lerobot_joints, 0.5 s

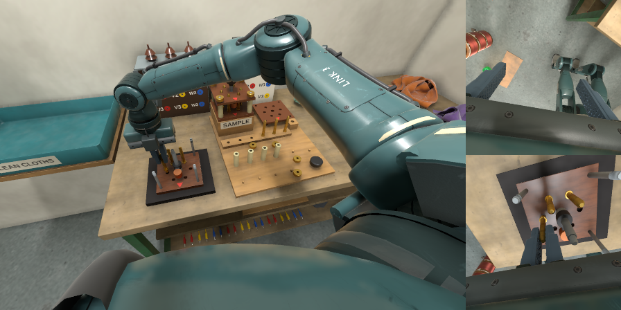R joints 97 13 -112 76 102 -72 76, 516 -44 97, 0 1 -100, -28 -96 0, 9. L joints 0 115 17 117 120 -93 32, 332 365 313, 0 0 -100, 0 -100 0, 110. Torso joints 386. Base. Head -30 48. Camera 98 -39 512, 58 -34 -74, -50 -87 0
{"right_j1.pos": 97.0, "right_j2.pos": 13.5, "right_j3.pos": -111.5, "right_j4.pos": 76.2, "right_j5.pos": 102.2, "right_j6.pos": -72.4, "right_j7.pos": 75.9, "right_grip.pos": 8, "left_j1.pos": 0.3, "left_j2.pos": 114.6, "left_j3.pos": 17.1, "left_j4.pos": 117.3, "left_j5.pos": 119.7, "left_j6.pos": -92.9, "left_j7.pos": 31.9, "left_grip.pos": 100, "t1.pos": 385.9, "forward.pos": 0.0, "left.pos": 0.0, "turn_left.pos": 0.0, "pan.pos": -29.9, "tilt.pos": 47.7}

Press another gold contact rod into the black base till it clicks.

{"right_j1.pos": 94.1, "right_j2.pos": 12.2, "right_j3.pos": -113.8, "right_j4.pos": 73.8, "right_j5.pos": 101.5, "right_j6.pos": -69.1, "right_j7.pos": 74.9, "right_grip.pos": 0, "left_j1.pos": -0.7, "left_j2.pos": 115.0, "left_j3.pos": 17.3, "left_j4.pos": 117.0, "left_j5.pos": 119.6, "left_j6.pos": -92.2, "left_j7.pos": 31.7, "left_grip.pos": 100, "t1.pos": 387.6, "forward.pos": -0.1, "left.pos": -0.1, "turn_left.pos": 0.0, "pan.pos": -29.9, "tilt.pos": 47.6}
